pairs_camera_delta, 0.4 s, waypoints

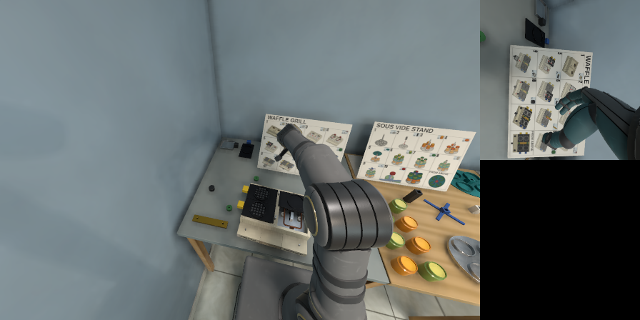R 249 -41 693, 64 51 58, -14 -66 74, 44, tips 13 11 104, 20 67 105, 6 67 105. Base. Camera 694, 0 -70 -71

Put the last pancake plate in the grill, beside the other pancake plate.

position x=-26 y=-45 z=-4 rotation rx=+3.6 ry=-13.4 rz=-25.9 grip=+1 thumb thumb_x=+0 thumb_y=+0 thumb_z=+0 index index_x=+0 index_y=+0 index_z=+0 middle middle_x=+0 middle_y=+0 middle_z=+0 | base forward=+0 left=+0 turn_left=+0.0
